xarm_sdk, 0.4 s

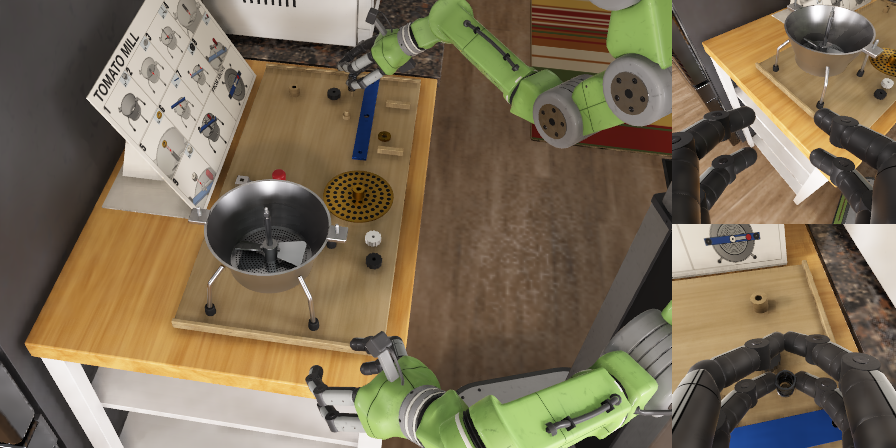R 375 -591 74, 67 -37 -64, -48 -88 0, 0, tips 18 -5 146, 18 6 145, -18 15 146, -18 -13 146. L 535 167 222, 38 -72 -58, -88 -47 0, 44, tips 18 30 146, 18 -30 146, -18 -30 146, -18 30 146. Base. Camera 629 595 1003, -12 -64 -76, -98 19 0
right.set_servo_cartesian([374.9, -590.8, 74.3, 180.0, -50.2, -28.7])
right.set_gripper_position(0)
right.move_thumb(18.2, -4.8, 145.6)
right.move_index(18.4, 5.8, 145.4)
right.move_middle(-18.4, 14.6, 146.5)
right.move_ring(-18.4, -12.7, 146.2)
left.set_servo_cartesian([535.1, 166.6, 221.6, -179.6, -54.8, -62.5])
left.set_gripper_position(299)
left.move_thumb(18.4, 30.3, 146.2)
left.move_index(18.4, -30.1, 146.5)
left.move_middle(-18.4, -30.1, 146.5)
left.move_ring(-18.4, 30.1, 146.5)
base.move(0.0, 0.0, 0.0)

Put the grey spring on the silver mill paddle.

right.set_servo_cartesian([422.3, -550.5, 125.0, 179.8, -49.4, -24.7])
right.set_gripper_position(2)
right.move_thumb(18.2, 5.7, 140.4)
right.move_index(18.4, -11.3, 136.3)
right.move_middle(-18.4, -5.7, 137.7)
right.move_ring(-18.4, 7.1, 137.5)
left.set_servo_cartesian([535.0, 166.9, 221.6, -179.6, -54.8, -62.4])
left.set_gripper_position(300)
left.move_thumb(18.4, 30.9, 145.9)
left.move_index(18.4, -30.2, 147.0)
left.move_middle(-18.4, -30.2, 147.0)
left.move_ring(-18.4, 30.2, 147.0)
base.move(-0.1, 0.0, 0.0)
